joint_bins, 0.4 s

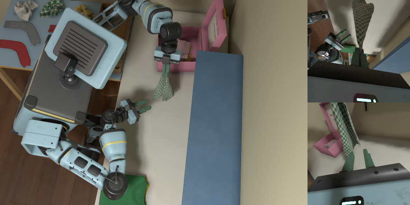R joints 112 29 -96 141 5 -75 86, 442 30 980, 75 59 -29, 62 -79 0, 28. L joints 152 34 -97 84 133 -85 137, 518 110 1154, -4 -44 -90, 100 -10 1, 2. Torso joints 366. Base. Camera 578 -639 2399, -7 43 -90, 99 13 -1

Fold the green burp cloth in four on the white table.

128 137 123 108 121 174 125 59 128 128 128 128 128 128 128 0 128 128 128 128
